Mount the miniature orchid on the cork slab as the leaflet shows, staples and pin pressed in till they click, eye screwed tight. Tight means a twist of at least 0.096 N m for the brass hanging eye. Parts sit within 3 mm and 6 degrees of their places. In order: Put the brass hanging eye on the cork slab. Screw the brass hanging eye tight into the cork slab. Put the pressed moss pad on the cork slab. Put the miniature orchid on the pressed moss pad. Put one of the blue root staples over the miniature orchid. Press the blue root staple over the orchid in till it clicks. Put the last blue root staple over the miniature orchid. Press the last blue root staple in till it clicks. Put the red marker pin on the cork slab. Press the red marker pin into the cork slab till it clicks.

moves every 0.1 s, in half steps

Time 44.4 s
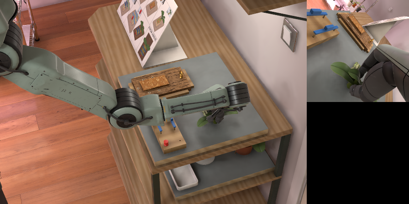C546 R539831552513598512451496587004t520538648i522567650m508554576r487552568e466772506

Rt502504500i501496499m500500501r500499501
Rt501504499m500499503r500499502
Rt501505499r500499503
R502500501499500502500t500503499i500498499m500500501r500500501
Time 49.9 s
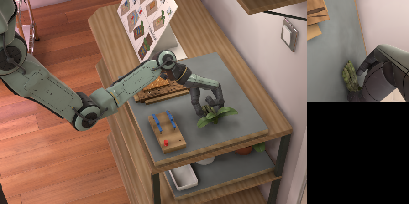C546 R538835559526577441592499539028t518523649i519588651m508552589r487548580e430792524

R498506499499500502500t501505500i501492500
Rt501505500i501492500
Rt501501500i501495499
Rt501504499i501492498m500500499r500500499
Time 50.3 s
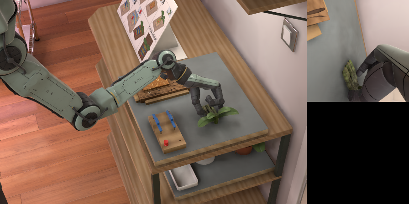C546 R538835559526576441592499539024t518526649i519586651m508552589r487548580e430792524

Rt502508498i502489497m500500496r500500496
hold
R498504499m500500496r500500496
R498494499m500500496r500500497
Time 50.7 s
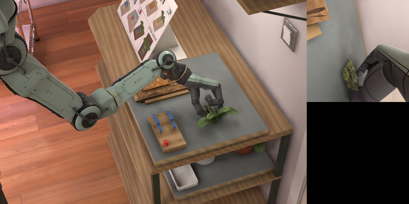C546 R538835559526576441592499539023t519526648i520584650m508552586r487548576e430792524

R494480501501498503500m500500496r500500497
R486472510504490505500t500507499i501493499m500500496r500500497
R472476520506482506500t499504500i500495500m500500496r500501497
R456478531509470508500m500501498
